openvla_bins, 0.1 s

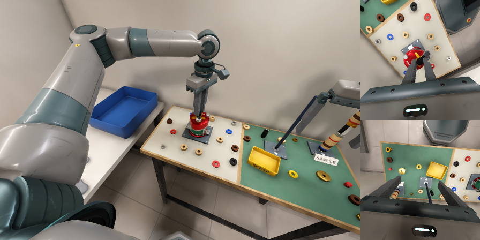R 456 49 429, 0 74 68, -90 -30 33, 128. L 83 -39 594, 0 74 67, -71 47 -52, 23. Base. Camera 1319, 0 -74 -68

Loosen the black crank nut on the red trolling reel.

128 128 128 128 128 128 255 128 128 128 128 96 98 1 128 128 128
